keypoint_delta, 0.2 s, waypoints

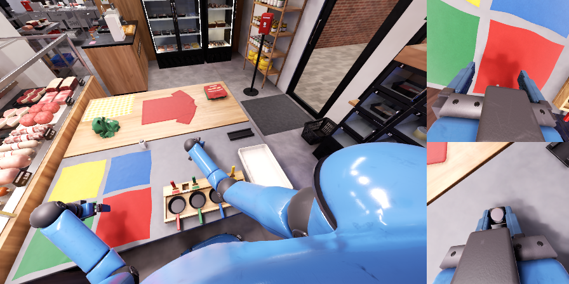R -92 762 621, 12 74 66, 98 1 -19, 33. L -536 702 166, -10 97 24, 93 0 37, 94. Base. Camera 820, 0 77 64, 100 0 0

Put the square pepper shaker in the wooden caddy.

R499491497532501494468501507 L500500500 B500500500
